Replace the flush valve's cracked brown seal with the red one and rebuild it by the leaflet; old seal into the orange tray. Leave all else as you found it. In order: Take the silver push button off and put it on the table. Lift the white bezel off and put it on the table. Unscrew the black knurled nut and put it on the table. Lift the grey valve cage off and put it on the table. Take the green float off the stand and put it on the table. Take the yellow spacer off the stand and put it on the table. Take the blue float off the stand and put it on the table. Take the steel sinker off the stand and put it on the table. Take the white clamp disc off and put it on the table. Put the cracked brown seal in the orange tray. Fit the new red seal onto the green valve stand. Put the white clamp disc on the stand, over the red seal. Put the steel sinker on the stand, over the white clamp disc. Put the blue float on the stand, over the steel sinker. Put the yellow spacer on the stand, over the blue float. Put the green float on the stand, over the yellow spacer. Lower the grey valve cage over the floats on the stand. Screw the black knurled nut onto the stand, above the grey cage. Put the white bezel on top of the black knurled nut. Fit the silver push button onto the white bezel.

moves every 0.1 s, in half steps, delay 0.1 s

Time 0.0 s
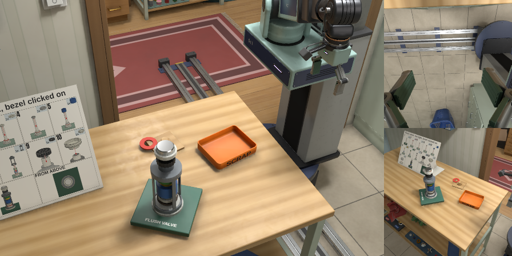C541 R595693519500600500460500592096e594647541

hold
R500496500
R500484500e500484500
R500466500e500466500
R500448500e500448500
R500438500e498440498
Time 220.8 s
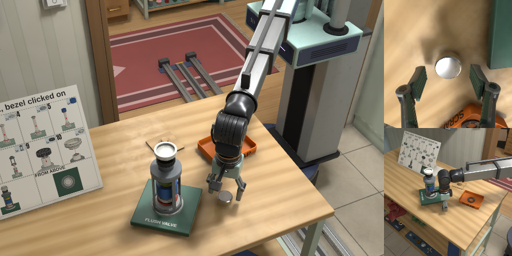C541 R523744460500600500406500534066e532685484

hold
hold
R500500500500500500468
hold
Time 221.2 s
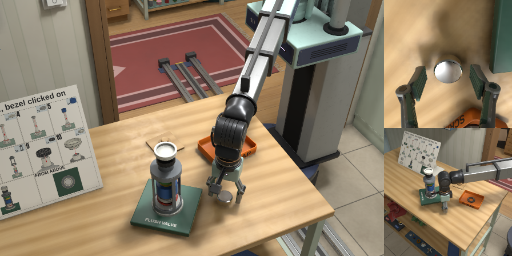C541 R523746460500600500406500534066e532687484

hold
hold
R500496500
R500478500
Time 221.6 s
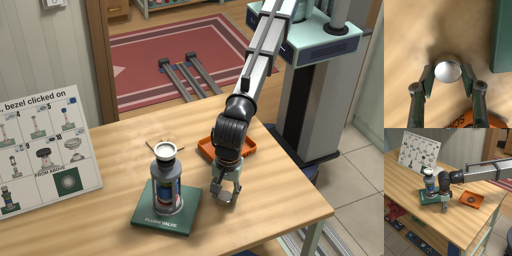C541 R523746460500600500406500534042e532687484

R498454500
R492422501500502500500
R484400503500504500500
R476382504500506500500
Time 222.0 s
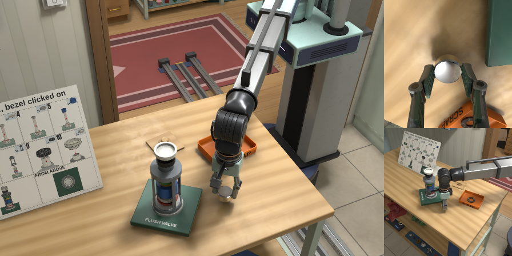C541 R523739460500600500406500534042e531681484

R471374508500508500500
R469372508500508500500
R467372508500508500500
R464372505500508500500
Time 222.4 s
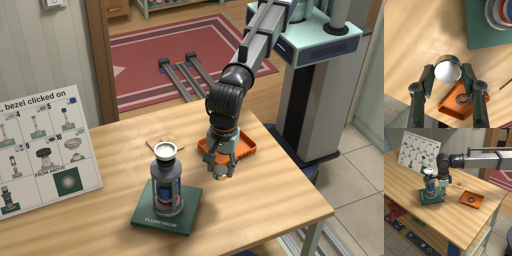C541 R519720461500600500407500537042e527662485

R458374502500508500500
R446380496500508500500
R433390490500508500500
R415410479502508500500
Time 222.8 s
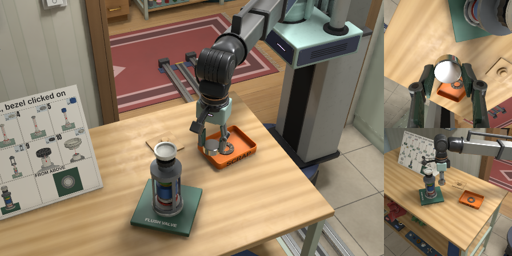C541 R511696462500600499409500542042e521643485

R401432472502506500500
R391466463500506500500
R395494463500506500500
R419520469
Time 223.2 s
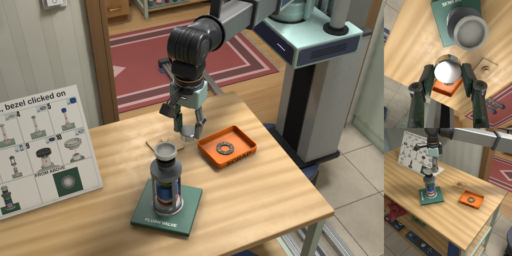C541 R498683458500600500411500545042e506631479

R447532479
R474526491
hold
hold
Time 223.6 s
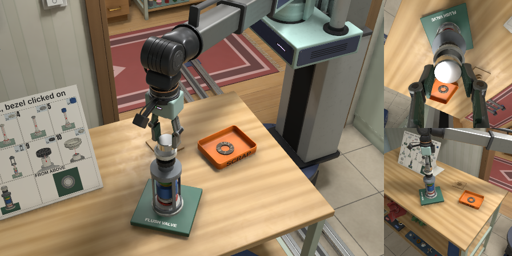C541 R484687453501600500412500547042e496635474

R500502500
hold
hold
R500502500
R500506500
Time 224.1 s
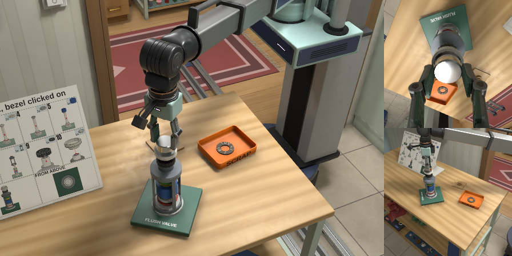C541 R484687453500600500412500547042e495635475

R500512500
R500514500
R500512500
R500512500
